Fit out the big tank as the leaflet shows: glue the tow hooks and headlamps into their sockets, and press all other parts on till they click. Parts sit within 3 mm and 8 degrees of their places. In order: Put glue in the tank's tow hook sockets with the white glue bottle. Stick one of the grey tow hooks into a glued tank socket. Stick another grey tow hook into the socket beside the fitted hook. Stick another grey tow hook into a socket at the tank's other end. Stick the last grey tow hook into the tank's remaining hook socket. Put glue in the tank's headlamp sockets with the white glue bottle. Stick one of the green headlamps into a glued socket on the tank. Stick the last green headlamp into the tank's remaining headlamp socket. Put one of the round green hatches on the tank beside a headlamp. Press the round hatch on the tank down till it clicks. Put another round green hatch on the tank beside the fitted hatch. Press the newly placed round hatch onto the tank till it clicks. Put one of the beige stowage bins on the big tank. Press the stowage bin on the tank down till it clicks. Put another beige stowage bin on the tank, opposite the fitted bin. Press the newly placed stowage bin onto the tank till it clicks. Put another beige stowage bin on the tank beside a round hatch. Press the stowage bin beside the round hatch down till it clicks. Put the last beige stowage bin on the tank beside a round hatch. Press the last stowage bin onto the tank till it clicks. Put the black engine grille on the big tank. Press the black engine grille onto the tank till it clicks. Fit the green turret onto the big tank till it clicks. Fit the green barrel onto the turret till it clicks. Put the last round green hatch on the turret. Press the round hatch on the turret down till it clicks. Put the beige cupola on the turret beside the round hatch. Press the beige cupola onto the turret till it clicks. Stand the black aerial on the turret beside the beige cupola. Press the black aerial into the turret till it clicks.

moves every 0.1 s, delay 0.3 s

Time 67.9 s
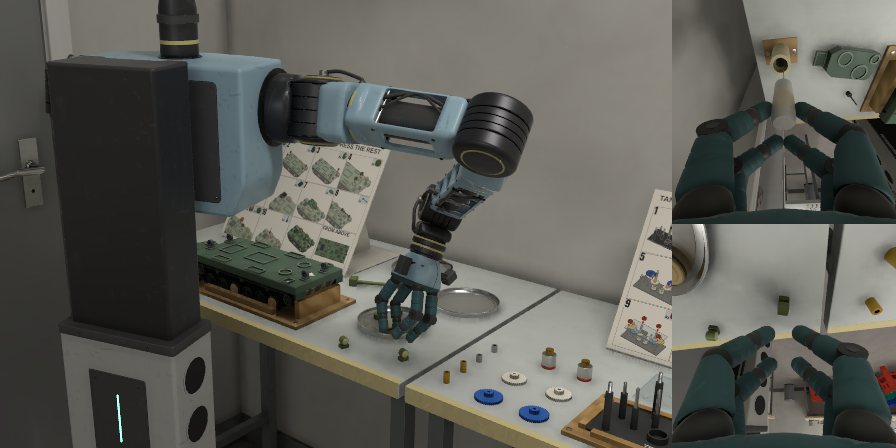C518 R525650581466590472564500423015t518484631i519515631m481515631r481485631e552556534 L402618735482597481569498428017t519516630i519483631m481492628r481508628e366560683

L499519499
hold
L499503499
hold
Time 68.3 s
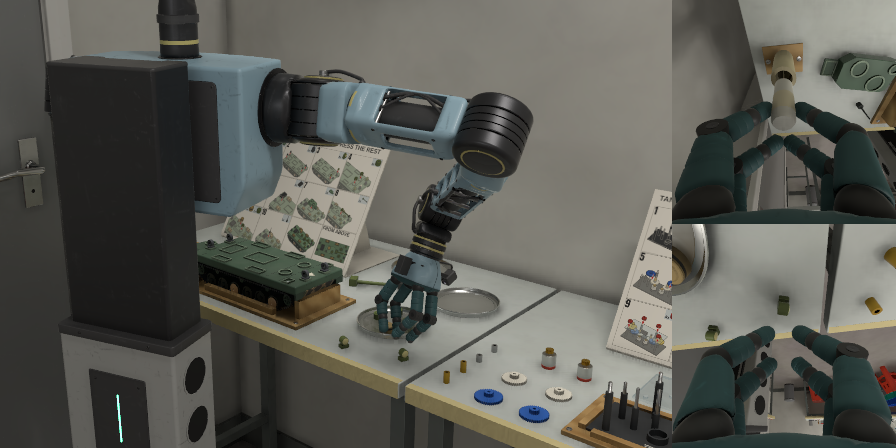C518 R525650581466590472564500423015t518484631i519515631m481515631r481485631e552556534 L401629735482597482569499428017t519516630i519483631m481492628r481508628e368565683

hold
L499501499502500498500
L499502498504500496500
L498503497506500494500
L497504497505500494500
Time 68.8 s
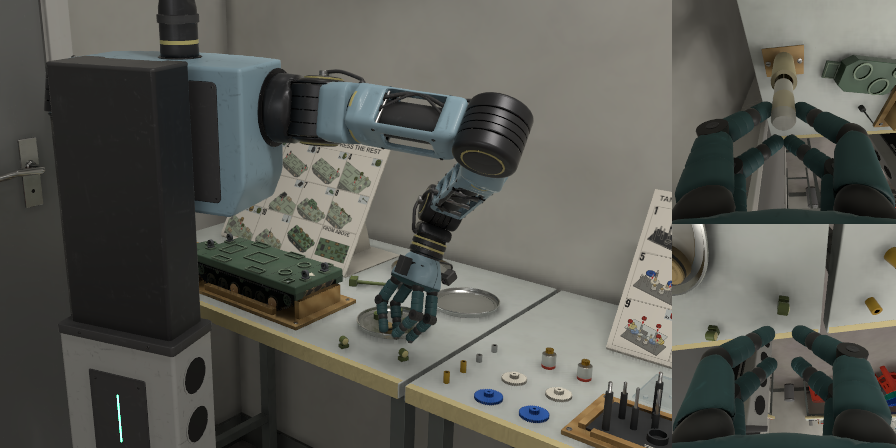C518 R525650581466590472564500423015t518484631i519515631m481515631r481485631e552556534 L401631735482597482569500427017t519516630i519483631m481492628r481508628e368565682

L497505497503500496500
L497505497
L498504498
L500503499498500502500
